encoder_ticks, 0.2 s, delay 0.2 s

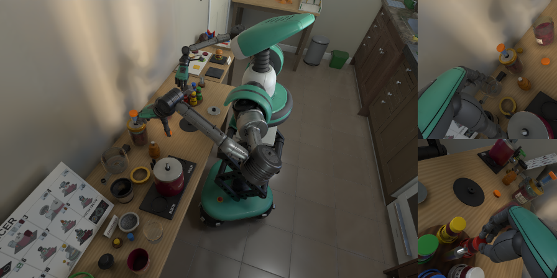R joints 97 55 -106 90 131 -63 -81, 470 -180 107, 0 4 -100, -17 98 4, 5, tips 15 35 125, 24 55 124, 6 55 125, -10 40 66, -22 39 60. L joints 77 115 -46 124 116 -71 -5, 341 392 356, 0 0 -100, -94 34 0, 96, tips 15 12 123, 21 -106 124, 4 -106 125, -13 -107 122, -28 -104 102. Torso joints 267. Base. Camera -8 931 996, 17 -64 -75, -95 -31 6
3147,2676,843,3072,3537,1337,1131,5,15,35,125,24,55,124,6,55,125,-10,40,66,-22,39,60,2927,3357,1525,3453,3362,1243,1993,96,15,12,123,21,-106,124,4,-106,125,-13,-107,122,-28,-104,102,267,0,0,2048

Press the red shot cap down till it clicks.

3142,2672,845,3066,3534,1331,1130,3,15,41,124,24,60,127,7,57,126,-10,40,67,-22,39,60,2923,3349,1532,3449,3358,1239,1997,96,15,12,123,21,-106,124,4,-106,126,-13,-107,122,-28,-104,102,266,0,0,2048
